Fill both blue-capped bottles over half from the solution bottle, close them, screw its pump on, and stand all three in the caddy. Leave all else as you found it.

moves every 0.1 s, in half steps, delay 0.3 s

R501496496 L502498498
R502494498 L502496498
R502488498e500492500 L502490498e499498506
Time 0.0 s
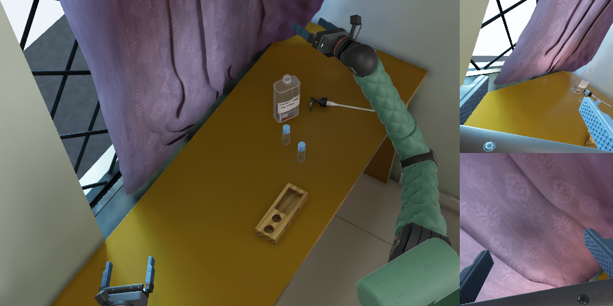C555 R536856612436507577571543555110e628963556 L411905447504507600597475498110e435944277

R502482498e500486500 L499482496e499492506
R501476496e500480500 L499476496e499484506
R501470496e498474500 L502472498e499478506
R501462496e498466500 L502464498e499472508
R502456498e500460500 L502456498e499466508
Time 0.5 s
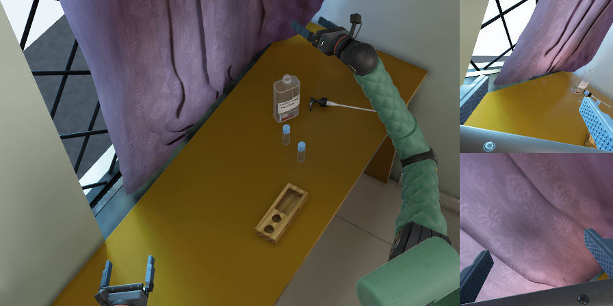C555 R536855612436507577571543555110e628961556 L411903447504507600597475498110e435943277

R502450498e500454502 L502452498e499460508
R501444496e501448504 L502446498e497456508
R501438496e501442506 L501440496e495454509
R501444496e501448504 L501446496e497456508
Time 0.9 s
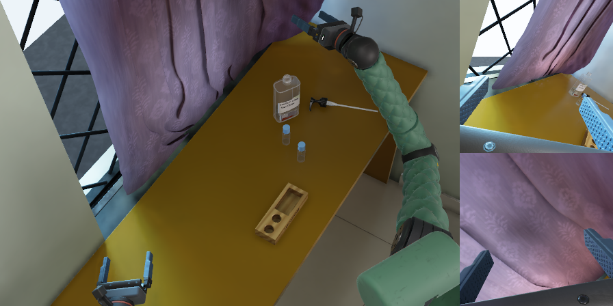C555 R536848612436507577571543555110e628954556 L411897447504507600597475498110e435936277

R502448498e500452502 L502450498e497458508
R502452498e500456500 L502452498e497460508
R502454498e500456500 L502452498e497460508
R501456496e500460498 L502456498e499462508
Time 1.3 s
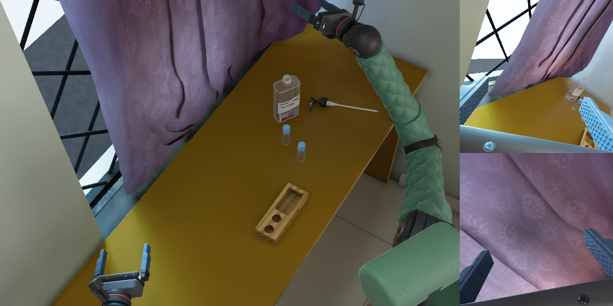C555 R536837612436507577571543555110e628943557 L411886447504507600597475498110e435926277

R501452496e500456500 L502454498e499462508
R501450496e498454500 L499452496e499460508
R501450496e498454500 L501452496e499460508
R501452496e500454500 L502454498e499460508
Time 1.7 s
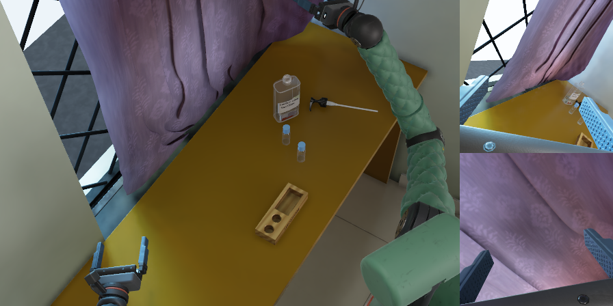C555 R536829612436507577571543555110e629934557 L411877447504507600597475498110e435916277

R502446498e500448502 L502448498e497456508
R502448498e500452502 L502450498e497458508
R501450496e498454502 L501450496e497460508
R501454496e500458500 L501454496e497462508
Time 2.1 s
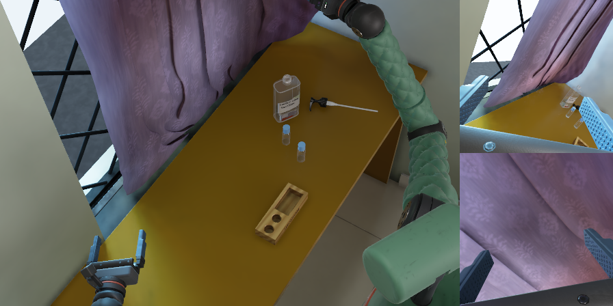C555 R536818612436507577571543555110e628924557 L411867448504507600597475498110e435907277

R501456496e500458500 L501456496e499462508
R501456496e500458500 L502456498e499464508
R501452496e498454502 L502452498e497462510
R504452497e498456502 L502454498e497462510
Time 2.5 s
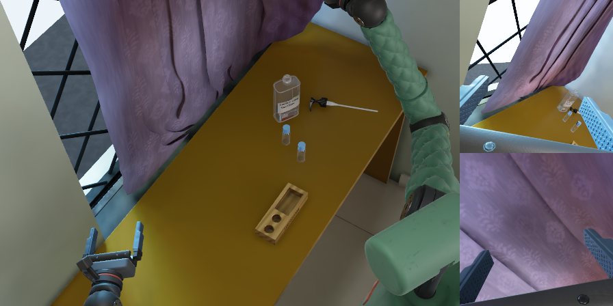C555 R536809612436507577571543555110e628915557 L411857447504507600597475498110e435897277

R504452497e500456502 L501456496e497462508
R501454496e500456500 L501456496e499464508
R501452496e500454500 L501452496e497462510
R501454496e498456500 L502454498e497462510
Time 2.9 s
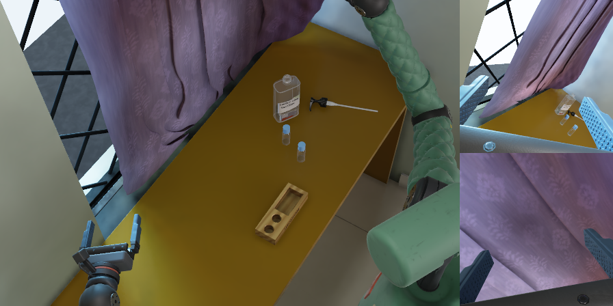C555 R536800612436507577571543555110e628906557 L411849448504507600597475498110e435888277

R501454496e498456502 L502454498e497462510
R501456496e498458500 L502456498e497464510
R501452496e500454502 L501454496e497462510
R501452496e500454502 L501454496e497464508
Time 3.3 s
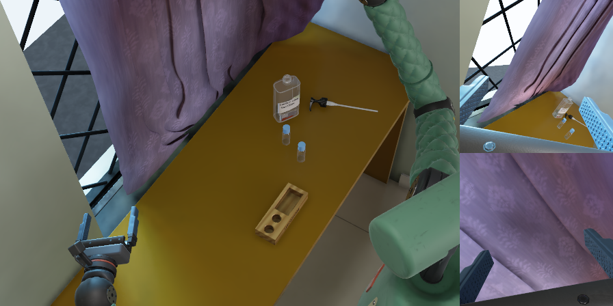C555 R536791612436507577571543555110e629897557 L411839447504507600597475498110e435879277

R501454496e498458500 L501456496e499464510
R503454495e498456500 L502454498e499462510
R503452495e500456500 L502454498e497462510
R502450498e500452502 L502452498e497460510
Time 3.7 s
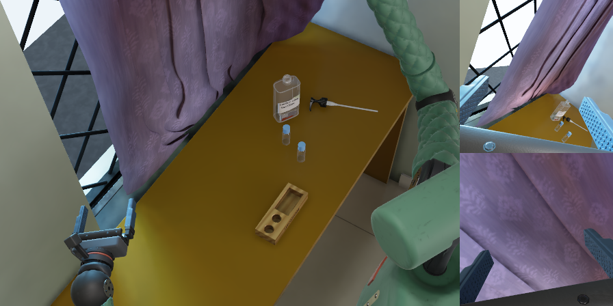C555 R535783612436507577571543555110e629888557 L411832448504507600597475498110e435871277

R502452498e498454502 L501452496e497460508
R501452496e498454502 L501454496e497462508
R501452496e500454502 L501454496e497464510
R501452496e500454502 L501454496e497464510
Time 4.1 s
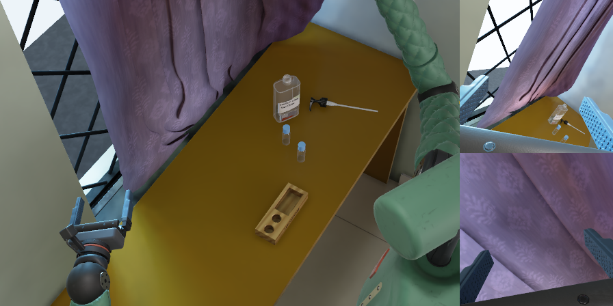C555 R536773612436507577571543555110e629879557 L411822448504507600597475498110e435861277

R503456495e498458500 L503456495e497464510
R503460495e498462498 L504460497e499466510
R501466496e497468494 L502468498e501470510
R501474496e497476496 L501476496e499480510
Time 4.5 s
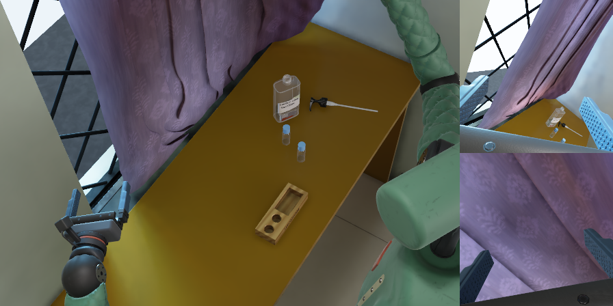C555 R535764612436507577571543555110e629870557 L411813448504507600597475498110e435852277

R501480496e498482500 L501482496e499488510
R501488496 L501490496e497498510
hold
hold
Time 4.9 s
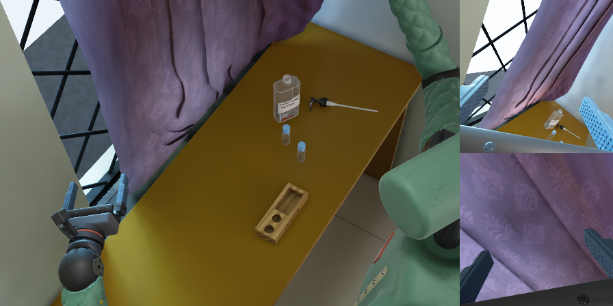C555 R536757612436507577571543555110e628864556 L411806448504507600597475498110e436845277

hold
R493512481494504503460 L506504497500500502460
R482532462487510506460 L508514497500502502460
R470550446481514509460 L510524497498502502460
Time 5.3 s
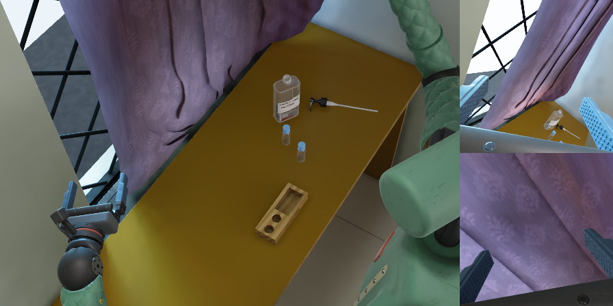C555 R535756612436507577571543555110e628863556 L411805448504507600597475498110e436844277

R465556438477516511464e469524492 L510528497498502502460
R462566431473518512500e460528492 L514536496498502502474
R459572425472518514500e456528492 L518546497497502505500
R459572425472518514500e454524493 L520550497497502505500
